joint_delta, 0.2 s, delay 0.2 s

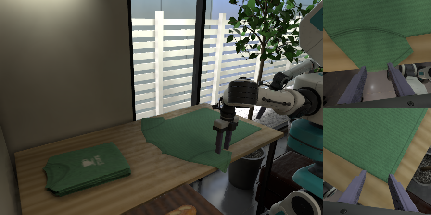R joints 111 24 -112 116 -96 63 57, 435 -34 116, 28 13 -95, 58 -81 6, 55. L joints 27 110 -43 140 88 -66 53, 260 383 75, 4 1 -100, 23 -97 0, 52. Torso joints 337. Base. Camera -490 1043 658, 85 -38 -36, -40 -91 0

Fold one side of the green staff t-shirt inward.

R451509456540328478694494 L474480475490459517514495
